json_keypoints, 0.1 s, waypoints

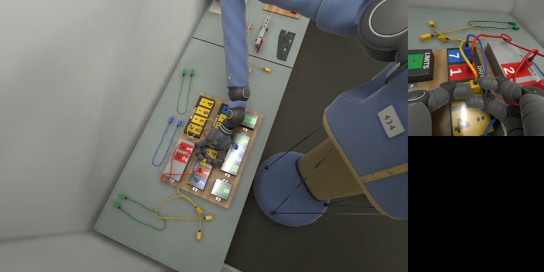R 563 -270 913, 69 31 -66, 49 -87 10, 0, tips 0 -19 159, 15 13 161, -15 -6 155. Base. Camera 607 -16 2005, -8 -31 -95, -92 38 -5
{"arm": {"points": [480.3, -306.7, 992.2, 557.9, -261.1, 912.2, 567.6, -278.4, 914.3], "thumb": [0.0, -18.6, 159.3], "index": [15.2, 12.7, 161.0], "middle": [-15.2, -6.2, 154.9]}, "base": [0.0, 0.0, 0.000]}

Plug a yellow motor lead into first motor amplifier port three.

{"arm": {"points": [481.4, -308.4, 986.6, 559.3, -263.7, 906.3, 568.9, -281.1, 908.5], "thumb": [0.0, 1.6, 146.2], "index": [15.2, -5.7, 150.6], "middle": [-15.2, -11.0, 150.6]}, "base": [0.5, -0.4, 0.001]}
